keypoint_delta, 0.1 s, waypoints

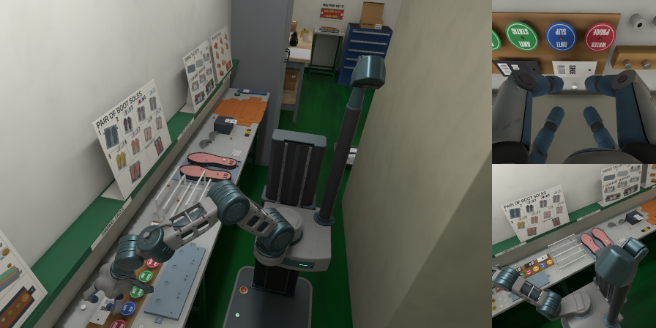R -381 889 552, -44 89 9, -75 -32 -58, 48, tips 0 -33 157, 34 0 158, 0 34 157, -34 0 158. Base. Camera 1855, 3 56 83, 100 -5 0

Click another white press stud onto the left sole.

R450528512503501496509506502t500500500i499500500m500499500r500500500 B501500500
